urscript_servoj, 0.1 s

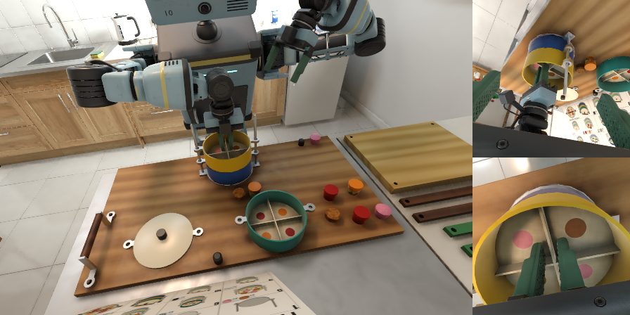R joints 133 14 -97 109 -77 83 -86, 400 1 964, 0 -1 -100, 1 100 -1, 15. L joints 134 70 -60 136 124 -83 10, 324 196 1150, 21 -50 -84, 92 40 0, 110. Torso joints 392. Base. Camera 973 -30 1410, -75 8 -66, 16 98 -7
servoj([2.3254, 0.2446, -1.6923, 1.8991, -1.3454, 1.4434, -1.5047]) # right
rq_move(219) # right
servoj([2.3470, 1.2222, -1.0422, 2.3708, 2.1706, -1.4495, 0.1662]) # left
rq_move(0) # left
set_torso([0.392])
set_base([0.000, 0.000, 0.0000])

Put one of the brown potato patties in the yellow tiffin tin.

servoj([2.3789, 0.2468, -1.6551, 1.8672, -1.2958, 1.4874, -1.4285]) # right
rq_move(126) # right
servoj([2.3464, 1.2223, -1.0426, 2.3701, 2.1701, -1.4494, 0.1651]) # left
set_base([0.000, 0.000, -0.0001])
